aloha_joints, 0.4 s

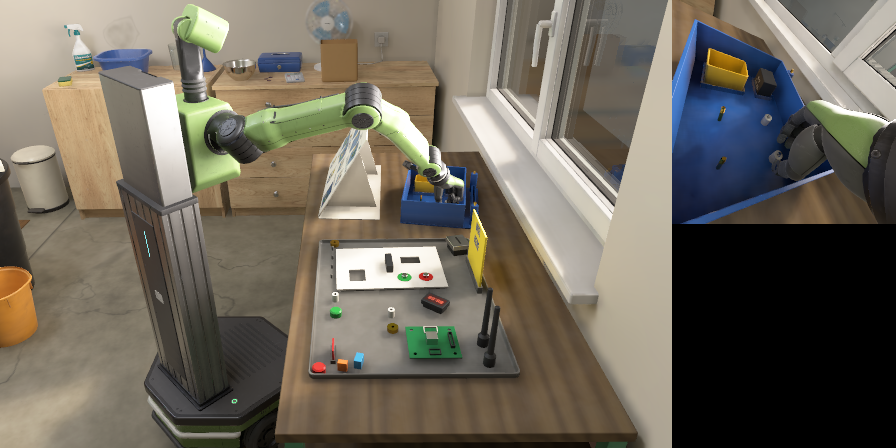R joints -51 127 82 6 129, 569 -487 43, 5 -1 -100, 100 -4 5, 28, tips 15 25 124, 24 69 125, 7 69 125, -10 40 66. Torso joints 556. Base. Camera -673 -1330 825, 59 64 -49, 72 -69 -2
[-0.898, 2.221, 1.431, 0.097, 2.250, 0.30, 0.015, 0.025, 0.124, 0.024, 0.069, 0.125, 0.007, 0.069, 0.125, -0.010, 0.040, 0.066, 0.556, 0.000, 0.000, 0.000]

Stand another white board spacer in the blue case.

[-0.833, 2.188, 1.423, 0.169, 2.204, 0.30, 0.015, 0.025, 0.124, 0.024, 0.069, 0.125, 0.007, 0.069, 0.125, -0.010, 0.040, 0.065, 0.556, 0.000, 0.000, 0.000]
